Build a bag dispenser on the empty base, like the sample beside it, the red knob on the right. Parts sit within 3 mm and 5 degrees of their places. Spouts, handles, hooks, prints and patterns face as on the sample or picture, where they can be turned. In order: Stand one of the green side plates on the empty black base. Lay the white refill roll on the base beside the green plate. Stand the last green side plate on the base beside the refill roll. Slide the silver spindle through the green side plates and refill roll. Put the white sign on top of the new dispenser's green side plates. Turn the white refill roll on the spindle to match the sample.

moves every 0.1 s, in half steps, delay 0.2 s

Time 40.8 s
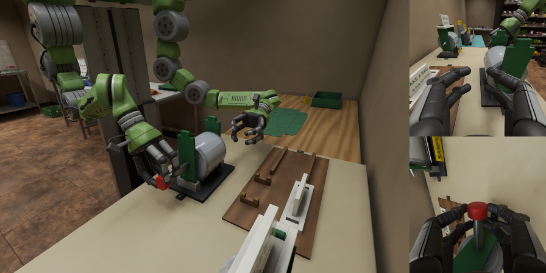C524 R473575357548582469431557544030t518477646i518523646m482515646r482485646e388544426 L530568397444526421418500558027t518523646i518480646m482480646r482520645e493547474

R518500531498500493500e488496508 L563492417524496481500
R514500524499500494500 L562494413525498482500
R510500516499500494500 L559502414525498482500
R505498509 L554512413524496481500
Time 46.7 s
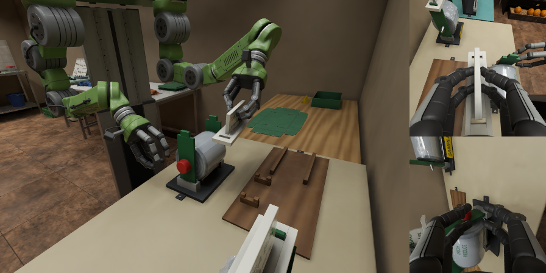C524 R464573377562564455447577536018t518483647i518517647m482517647r482483647e362545443 L519541379461574445415494551003t519508646i518489646m482491645r482510646e493529461

R504486573488498480500 L440462531500502500500
R507486573487498479500i500502501 L437478529498506499500
R508486572488498480500 L440496523494506498500
R509488565490498481500 L448516516491506498500
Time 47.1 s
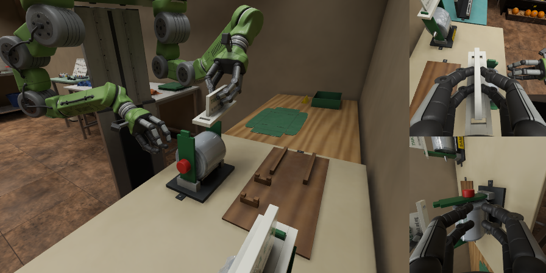C524 R464569390570552451457586529014t518485647i518515647m482515647r482485646e345543435 L508532386461574445414493551003t519508646i518489646m482491645r482510646e486526467

R508488553490498484500 L460528511491506498500
R505492538493498489500 L474528507493506499500
R504494524495500493500 L486520504496504499500i500541471r500463475
hold
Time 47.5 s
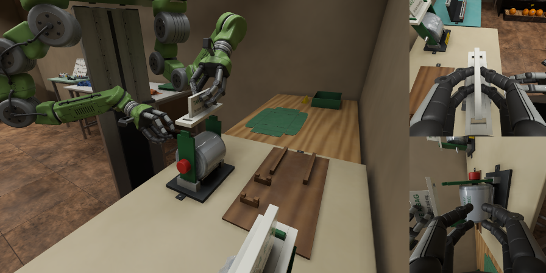C524 R466566403577538448469593521014t518485647i518515647m482515647r482485647e344545415 L497534389461572442416498554003t519508646i518489646m482491645r482510646e479533472

Re501534498 Le506518492
R499500502
Re499534502
hold
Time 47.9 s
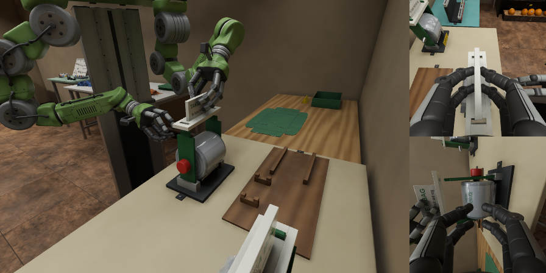C524 R467565406578534447471594519014t518485647i518515647m482515647r482485647e346545411 L495537389461571441417500556003t519508646i518489646m482491645r482510646e478536473

Re497534503
Re497534503
R497496503
Re497532497
R497498503
hold
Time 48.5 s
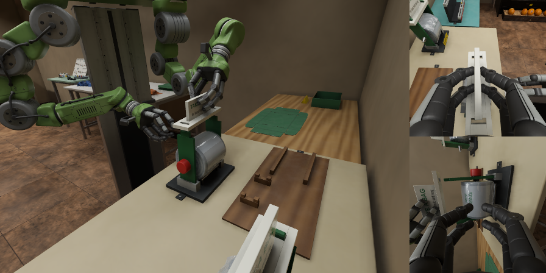C524 R466565406578534447471594519014t518485647i518515647m482515647r482485647e346545411 L495537389461571441417500556003t519508646i518489646m482491645r482510646e478537473

Re499534502
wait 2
L499500502498502499500
L500502503
L502504501496504499500
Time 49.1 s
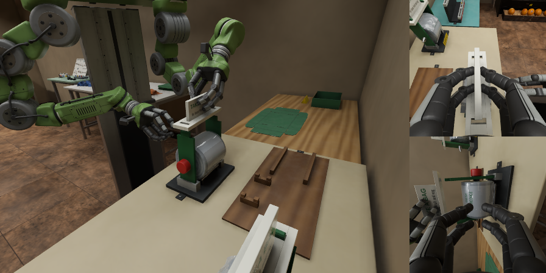C524 R466565407578534448471594519014t518485647i518515647m482515647r482485647e346545410 L495537389461571441417500556003t519508646i518489646m482491645r482510646e478537473

R503504497 L502508501496504499500
R507516488e492512522 L502512501496504499500e499502502
R513534475e494508516 L502514501e499510502
R520554460 L499516502498502499500t500470481r500464476
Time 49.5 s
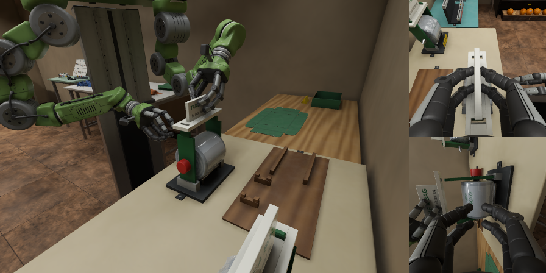C524 R466565406578534448471594519014t518485647i518515647m482515647r482485647e346545411 L496538389460570441418501557003t519508646i518489646m482491645r482510646e478538473

R527564449 L497516500
R527560452 L497516500
R524544462 L497516497
R522520474 L497518497
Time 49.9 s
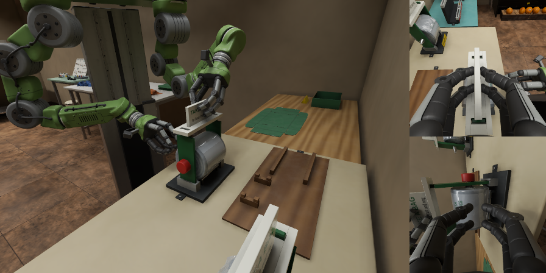C524 R471576398578534447471594519014t518485647i518515647m482515647r482485647e346548422 L496542389459569441419503559003t519508646i518489646m482491645r482510646e478540474

R517500486 L498518499
R508490494 L500522500
R504482498t500499500 L500524500
R505470497 L500524500t499471482i500541472r500463475
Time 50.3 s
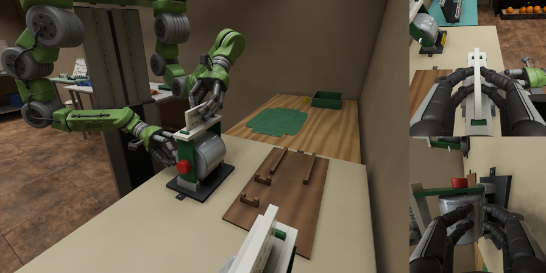C524 R475581392578534447471594519013t518486647i518515647m482515647r482485647e350551429 L495544388460569440419503559003t519508646i518489646m482491645r482510645e477542474

R511460493t500498500
R516454490
R517454488t500498501
R517458488
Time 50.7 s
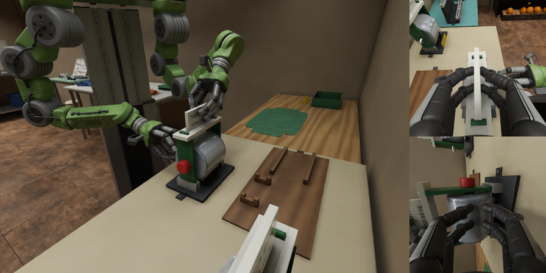C524 R476575392578534447471594519013t518486646i518515647m482515647r482486646e351550430 L495545388460569440419504559003t519508646i518489646m482491645r482510645e477542474

R513464490 L500524500
R512478492t500501500
R505486497
R495482503
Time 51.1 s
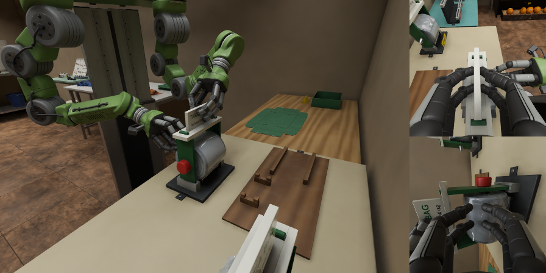C524 R478567390578534448471594519015t518484647i518515646m482515646r482485647e354549431 L495545388460569439419504559003t519508646i518489646m482491645r482510645e477543474

R483492512
R471520520
R466550522
R469574518
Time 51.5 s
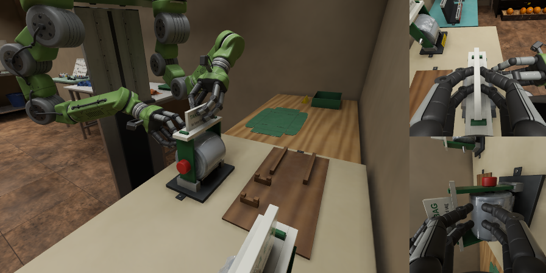C524 R477564391578534448471594519014t518485647i518515646m482515647r482485647e353548430 L495545388460569439419504559003t519508646i518489646m482491645r482510645e477543474

R484578510
R503562497
R519538487
R524514484
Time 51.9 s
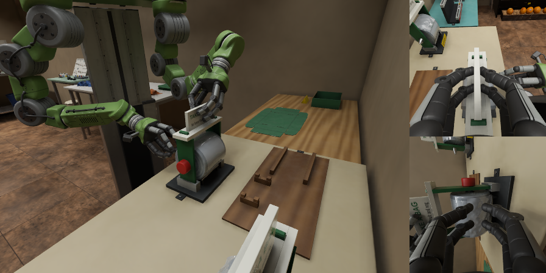C524 R471577395578534447471594519014t518485647i518515646m482515647r482485647e346549427 L495545388460569439419504559003t519508646i518489646m482491645r482510645e477543474

R520498488
R511490493
R505482497
R505470497
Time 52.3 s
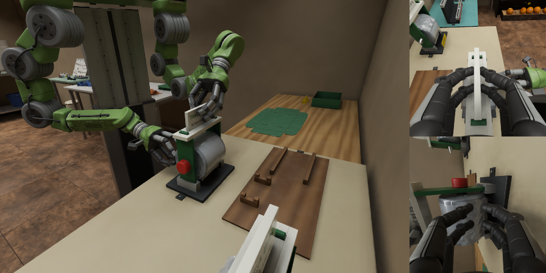C524 R475581392578534447472594519013t518486647i518515646m482515647r482485647e350551429 L495545388460569439419504559003t519508646i518489646m482491645r482510645e477543474

R511460493t500498500
R516454490
R517454488t500498500
R516458490
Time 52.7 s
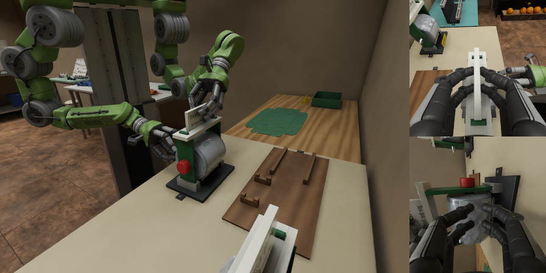C524 R476575392578534447471594519013t518486646i518515646m482515647r482486646e351550430 L495545388460569439419504559003t519508646i518489646m482491645r482510645e477543474

R513466490
R512478492t500501500
R505484497
R495482503
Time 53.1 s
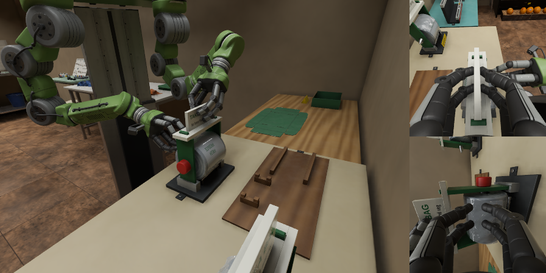C524 R479566390578534448471594519015t518484646i518515646m482515647r482485647e354549431 L495545388460569439419504559003t519508646i518489646m482491645r482510645e477543474

R480486517
R467498540
R460508558
R456512562
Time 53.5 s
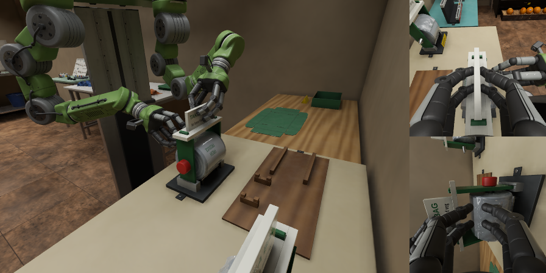C524 R477563391578534448471594519014t518485646i518515646m482515647r482485647e352548430 L495545388460569439419504559003t519508646i518489646m482491645r482510645e477543474

R461510553
R472506539
R484504526
Re501536483
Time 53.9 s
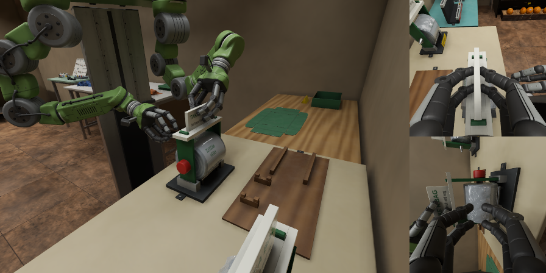C524 R468564404578534448471594519014t518485646i518515646m482515647r482485647e346545416 L495545388460569439419504559003t519508646i518489646m482491645r482510645e477543474

Re500536497
Re499536502
Re499538502
hold
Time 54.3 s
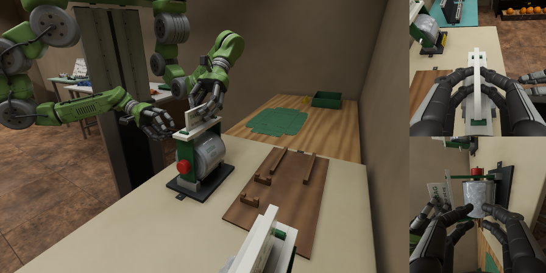C524 R466565407578534447471594519014t518485646i518515646m482515647r482485647e346545410 L495545388460569439419504559003t519508646i518489646m482491645r482510645e477543474

hold
R504502498
R504504498
Re499538504
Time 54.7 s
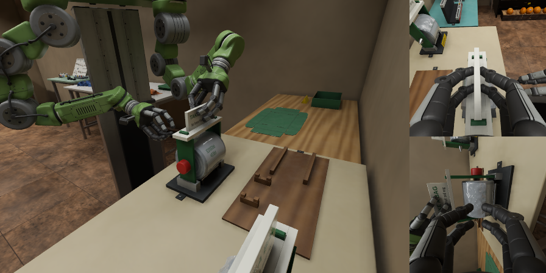C524 R466565407578534447471594519014t518485646i518515646m482515647r482485647e346545410 L495545388460569439419504559003t519508646i518489646m482491645r482510645e477543474

Re497538503
Re497538503
hold
hold
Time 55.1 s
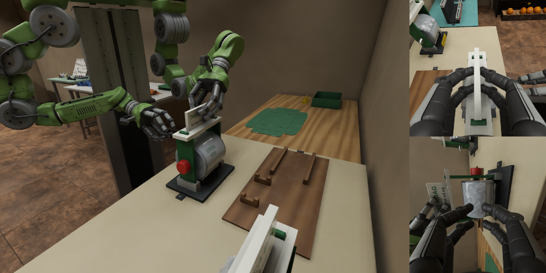C524 R466565407578534447471594519014t518485646i518515646m482515647r482485647e346545411 L495545388460569439419504559003t519508646i518489646m482491645r482510645e477543474

R507510488
R515520473
R522534458
R529542449
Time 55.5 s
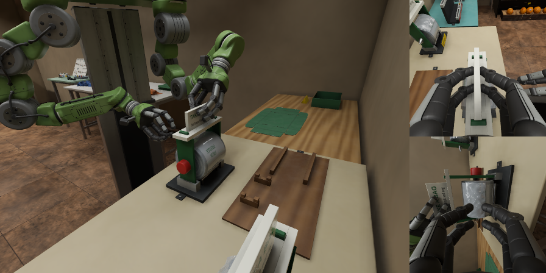C524 R466565407578534448471594519014t518485646i518515646m482515647r482485647e346545412 L495545388460569439419504559003t519508646i518489646m482491645r482510645e477542474

R529546446
R527538452
R525524466
R522508479
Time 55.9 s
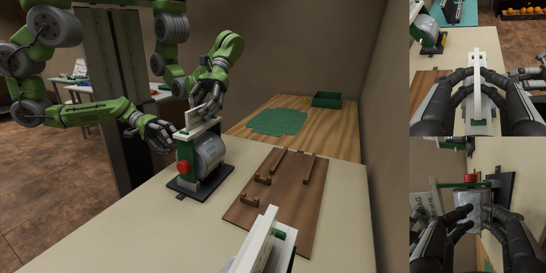C524 R472574396578534447471594519014t518485646i518515646m482515647r482485647e347548425 L495545388460569439419504559003t519508646i518489646m482491645r482510645e477543474

R515498489
R508492494
R509484495t500498501
R514476493
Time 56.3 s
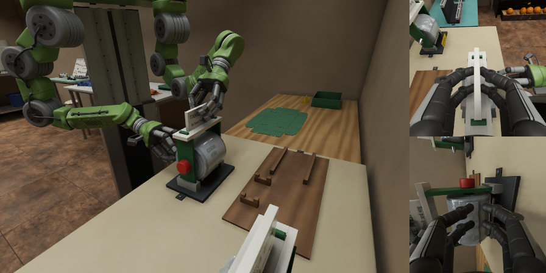C524 R476577391578534447471594519012t518487646i518515646m482515647r482486646e351550430 L495545388460569439419504559003t519508646i518489646m482491645r482510645e477543474

R515472492t500497501r500497501
R513472490
R509480492t500499500
R507486495r500500501
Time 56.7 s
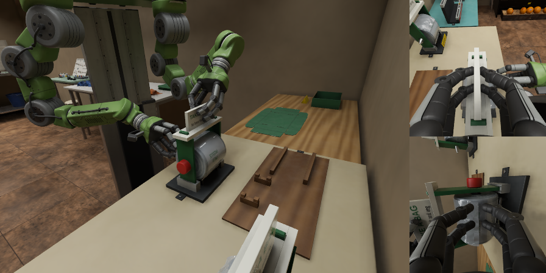C524 R477573391578534448472594519013t518486646i518515646m482515647r482487646e352550431 L495545388460569439419504559003t519508646i518489646m482491645r482510645e477543474

R499488502t500501500r500501500
R488486511r500501500
R474488531
R466492550
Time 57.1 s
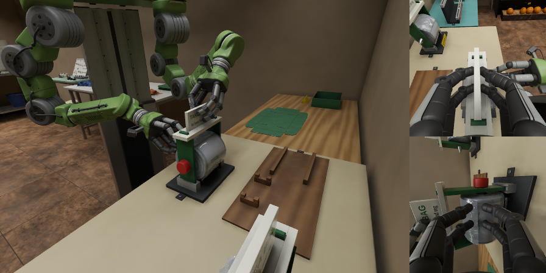C524 R477568390578534448471594519015t518484647i518515646m482515647r482485647e352549431 L495545388460569439419504559003t519508646i518489646m482491645r482510645e477543474

R464494559
R466494557
R474494544
R483496527
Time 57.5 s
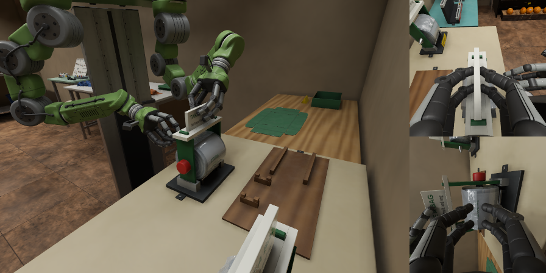C524 R472566398578534448471594519014t518485647i518515646m482515647r482485647e346547421 L495545388460569439419504559003t519508646i518489646m482491645r482510645e477543474

R491500514
Re501540493
hold
Re499540502
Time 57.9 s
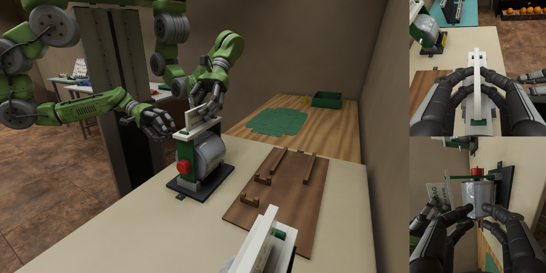C524 R466565407578534448471594519014t518485647i518515646m482515647r482485647e346545411 L495545388460569439419504559003t519508646i518489646m482491645r482510645e477543474

hold
hold
hold
R500500497502500501500t500498500i500502500m500502500r500498500 Lt500476486i500535479m500532480r500469481
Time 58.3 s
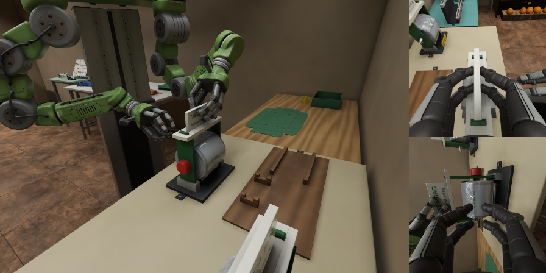C524 R466565407578534447471594519014t518485647i518515646m482515647r482485647e346545411 L495545388460569439419504559003t519508646i518489646m482491645r482510645e477543474

R498498493t500492500i500508500m500507500r500493500 L500522500t500491495i500515494m500514494r500487494
R496496489503500503500t500487500i500513500m500513500r500487500e487500513 L500518500t500501500i500500501m500500501r500500501
R493496484503500505500t500484500i500516500m500517500r500483500e482500519 L500514500i500499500m500499500r500501500
R491494480504500508500t500487500i500514500m500515500r500485500e480498527 L500510500t500501500i500499500m500499500r500501500
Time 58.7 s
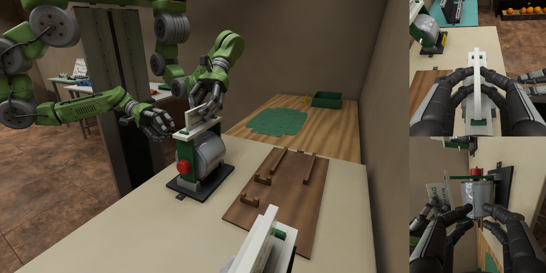C524 R466565406578535448471594519019t518482647i518517647m482517647r482483647e346545411 L495545388460569440419504559004t519508646i518489646m482491645r482510645e477542474

R488492477506500508500e479496535 L500496500t500502500i500499499m500499499r500501499e500498500
R487492479506500508500e478494539 L499494502t500506500i500496500m500496500r500504500e501490498
R487492479504500508500e482494540 L499492502t499513500i500490500m500488500r500512500e501492498
R487492479504500508500e487494544 L500492503t499513500i500489500m500488501r500514501
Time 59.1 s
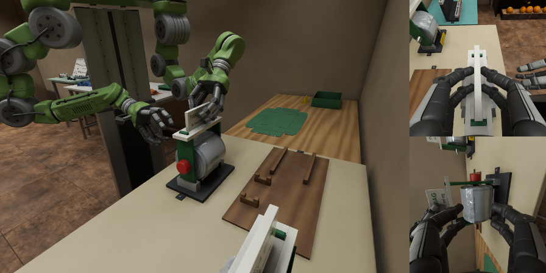C524 R464564402576541449466591523052t518466647i518534647m482534647r482466647e342545417 L495546388459570441419503559009t519511646i518486647m482488646r482513646e477543474

R487494479505500507500e492498548 L502488504r500508501
R488492477505500507500e495498550 L503478505t500503500i500496500
R488492477505500507500e502502551 L506466508m500498500
R485492477505500509500e508504550 L515456513500498500500
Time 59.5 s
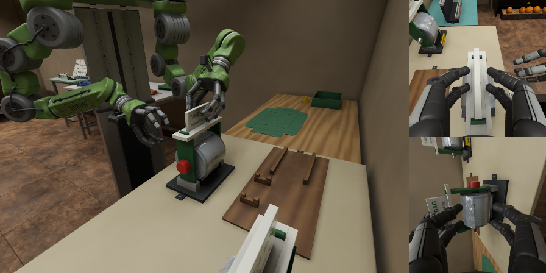C524 R461563397574547451461588526054t518465647i518535647m482536647r482464647e339543426 L495544388459569441419503559032t518525646i518476647m482477647r482525647e477541474

R487494479505500509500e513504550 L529454519500492500500t500502500i500497500m500497500r500503500e515480494
R490492481505500507500e515504544 L549458522500484500500t500508500i500492500m500492500r500508500e519488495
R490494484503500505500e516506537 L566468527500478500500m500492500e524496496
R492496488502500504500e515506526 L571476528500476500500e523494498
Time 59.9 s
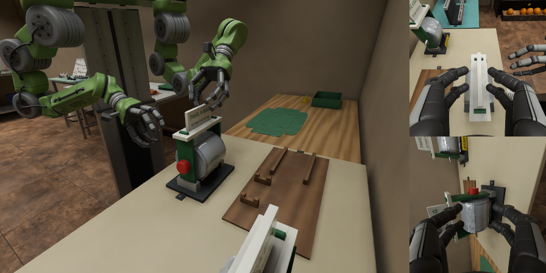C524 R458561392571553453456585529054t518465647i518535647m482536647r482464647e340544437 L499535391461569440418503557035t518526647i518475647m482475647r482525647e479537473

R496498492503500503500e511506515 L568484525500476500500e519494503
Re508504506 L551490519500482500500e513494503
R498498499500500500500 L531494513500490500500e509498502
R497500500 L513498506500494500500
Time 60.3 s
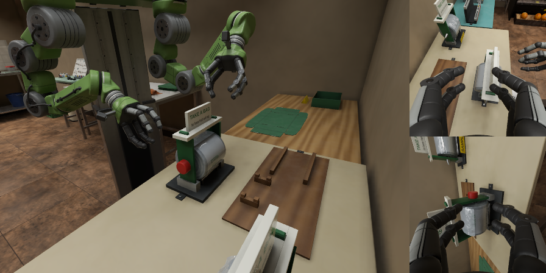C524 R457560389569556454454583531054t518465647i518535647m482536647r482464647e343545443 L511530395470569435410503545049t518533647i518468647m482467647r482532647e484535473

hold
hold
hold
hold
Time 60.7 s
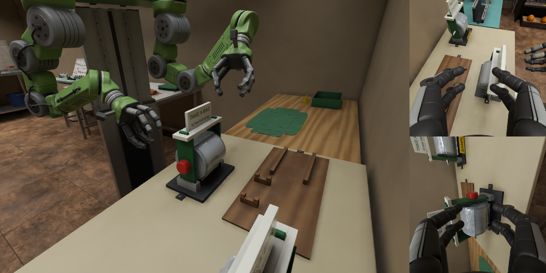C524 R457560389569556454453583531054t518465647i518535647m482536647r482464647e343545443 L518529397474569432407502538050t518533647i518467647m482467647r482533647e485535473

hold
R497498503 L500500500
hold
hold
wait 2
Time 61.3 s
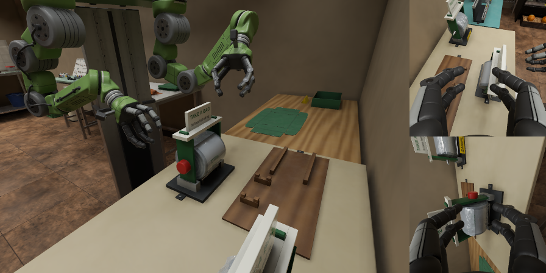C524 R456560389569556454453583531054t518465647i518535647m482536647r482464647e343545443 L518529397474569433407502538050t518533647i518467647m482467647r482533647e485535473

hold
hold
hold
hold
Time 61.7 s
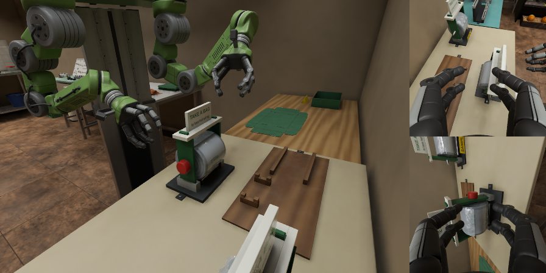C524 R456560389569556454453583531054t518465647i518535647m482536647r482464647e343545443 L518529397474569433407502538050t518533647i518467647m482467647r482533647e485535473

hold
hold
hold
hold
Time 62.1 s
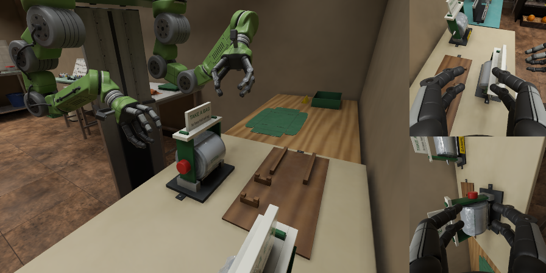C524 R456560389569556454453583531054t518465647i518535647m482536647r482464647e343545443 L518529397474569433407502538050t518533647i518467647m482467647r482533647e485535473

done
